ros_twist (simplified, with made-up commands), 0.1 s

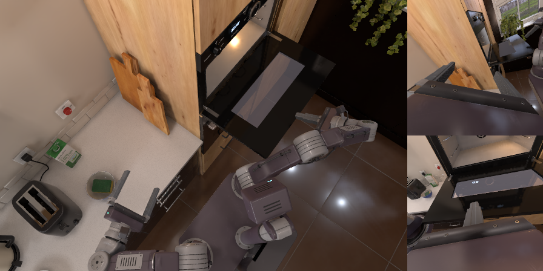R 53 -521 416, 86 9 -50, 11 -99 0, 0. L 333 104 596, 33 -93 -18, -77 -16 -62, 110. Camera 41 129 1554, 23 -28 -93, -79 -61 -1

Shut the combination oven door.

right_twist: {linear: {x: -0.112, y: -0.170, z: -0.126}, angular: {x: -0.06, y: -0.47, z: -0.26}}
right_gripper: {position: 0.000}
left_twist: {linear: {x: -0.004, y: -0.002, z: 0.001}, angular: {x: 0.00, y: 0.00, z: 0.00}}
left_gripper: {position: 0.110}
